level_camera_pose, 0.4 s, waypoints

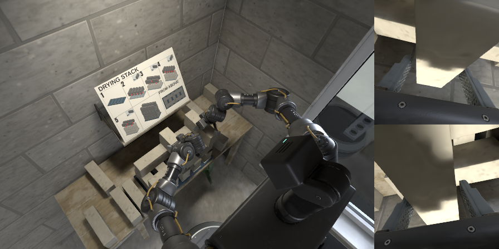R 133 1081 728, -26 92 28, -74 0 -68, 70. L 0 1066 605, -42 78 46, -74 1 -67, 75. Base. Camera 2068, 5 83 56, 100 -5 0
R533770432474592528426500432070 L500767401458578546426501433075 B500500500

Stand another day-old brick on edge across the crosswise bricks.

R534771432474592528427500432070 L500767401458578546427500432098
